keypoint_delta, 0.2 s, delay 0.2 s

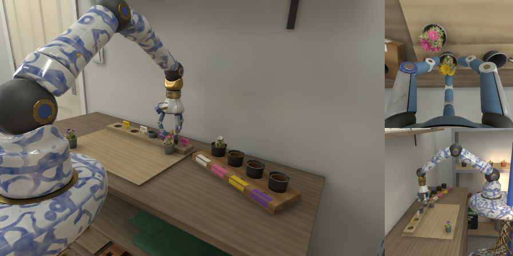R -62 361 955, 1 100 -1, -44 1 90, 43, tips 0 -29 147, 25 15 147, -26 15 147. Base. Camera 435, 2 33 94, 100 -5 0

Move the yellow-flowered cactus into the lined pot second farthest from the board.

R500503499498500505502500497t500503500i498499500m502499500 B500500500
